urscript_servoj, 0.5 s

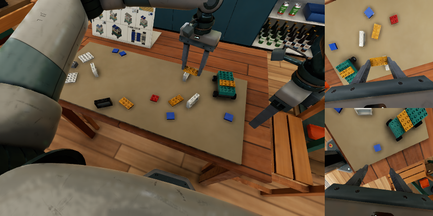R joints 113 53 -107 136 -80 81 29, 431 -240 113, 0 0 -100, 78 -63 0, 82. L joints 99 18 -96 94 99 -87 -121, 603 22 107, -1 0 -100, 27 96 0, 63. Torso joints 553. Base. Camera 123 18 515, 52 15 -84, 27 -96 0
servoj([1.9713, 0.9220, -1.8739, 2.3675, -1.3941, 1.4147, 0.5054]) # right
rq_move(91) # right
servoj([1.7351, 0.3109, -1.6712, 1.6375, 1.7250, -1.5148, -2.1041]) # left
rq_move(130) # left
set_torso([0.553])
set_base([0.000, 0.000, 0.0000])

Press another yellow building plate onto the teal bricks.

servoj([1.9729, 0.9208, -1.8729, 2.3668, -1.3908, 1.4155, 0.5063]) # right
servoj([1.7225, -0.0590, -1.6843, 1.2087, 1.7492, -1.5093, -1.8060]) # left
rq_move(150) # left
set_base([0.000, 0.000, 0.0004])
